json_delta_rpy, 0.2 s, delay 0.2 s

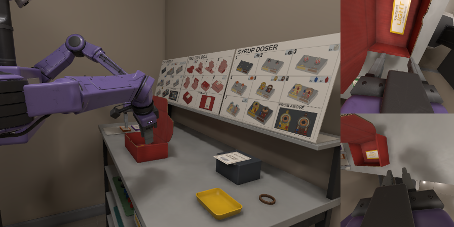R 502 -241 1011, 22 43 -87, 15 -90 -41, 28. L 529 108 973, 1 0 -100, -100 -6 -1, 64. Base. Camera 311 -922 1225, 37 91 -18, 93 -38 2

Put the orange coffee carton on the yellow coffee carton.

{"left": {"position": {"x": -2.9, "y": 48.6, "z": -1.7}}}
